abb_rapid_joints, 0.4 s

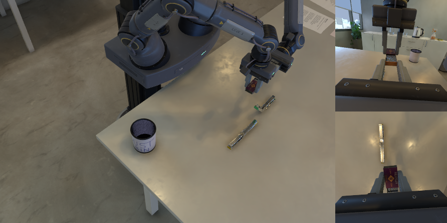R joints -20 43 8 89 -27 61 127, 477 -25 957, 0 0 -100, -100 -10 0, 31. L joints 37 57 27 102 53 58 34, 468 60 951, 9 -99 -5, -100 -9 0, 29. Torso joints 522. Base. Camera 864 -846 1923, -43 43 -79, 71 70 0
T_ROB_R: MoveAbsJ [-20.2,43.0,8.5,89.0,-27.1,60.9,127.4], vmax, fine, tool0;
T_ROB_R: g_MoveTo 30.5;
T_ROB_L: MoveAbsJ [36.6,56.6,27.2,102.0,52.9,57.8,33.5], vmax, fine, tool0;
T_ROB_L: g_MoveTo 28.7;
Set_torso [522.5];
Set_base [0.0,0.0,0.0];

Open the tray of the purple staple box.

T_ROB_R: MoveAbsJ [-20.3,43.1,8.4,89.0,-27.2,60.9,127.6], vmax, fine, tool0;
T_ROB_R: g_MoveTo 25.5;
T_ROB_L: MoveAbsJ [36.7,56.7,27.2,101.9,52.8,58.0,33.5], vmax, fine, tool0;
T_ROB_L: g_MoveTo 44.2;
Set_base [-0.1,0.0,0.0];
